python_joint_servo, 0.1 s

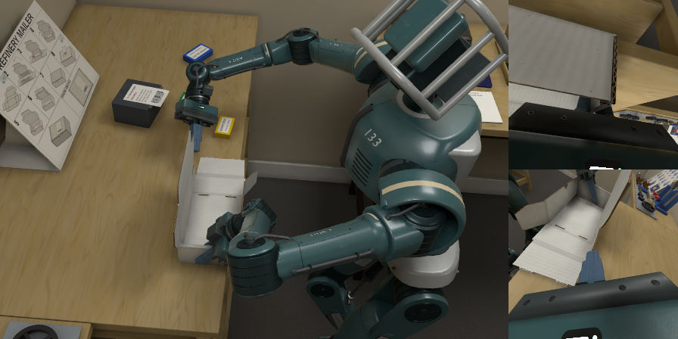R joints 62 48 -75 65 -41 73 -132, 519 -204 937, -6 87 -48, 79 34 52, 0. L joints 94 28 -128 119 -148 67 -65, 462 109 887, 62 0 -78, -1 100 -1, 9. Torso joints 433. Base. Camera 319 939 2050, 2 -70 -72, -100 -7 3
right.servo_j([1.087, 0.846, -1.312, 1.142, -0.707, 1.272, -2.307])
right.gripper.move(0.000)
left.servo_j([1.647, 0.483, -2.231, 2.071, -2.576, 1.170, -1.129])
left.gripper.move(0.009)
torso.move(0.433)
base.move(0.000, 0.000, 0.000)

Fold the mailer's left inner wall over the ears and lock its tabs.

right.servo_j([1.122, 0.858, -1.344, 1.191, -0.819, 1.204, -2.318])
left.servo_j([1.632, 0.474, -2.249, 2.036, -2.574, 1.134, -1.127])
left.gripper.move(0.006)
torso.move(0.434)
